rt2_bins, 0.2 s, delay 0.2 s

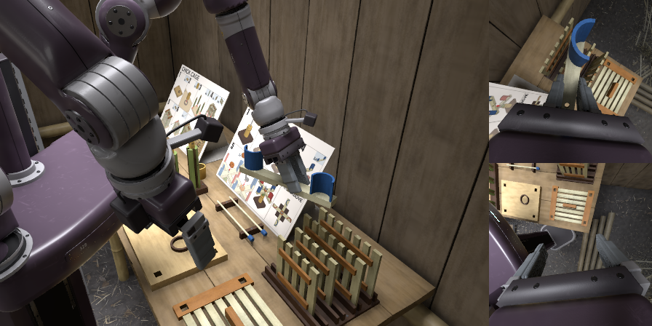R 338 -115 410, 2 32 -95, 93 -36 -11, 94. L 438 272 263, 48 -18 -86, -35 -94 0, 27. Base. Camera 543 -452 747, -26 82 -51, 95 30 -1

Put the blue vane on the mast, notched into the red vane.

0 127 127 128 128 128 128 0 127 127 129 128 128 128 208 102 111 148
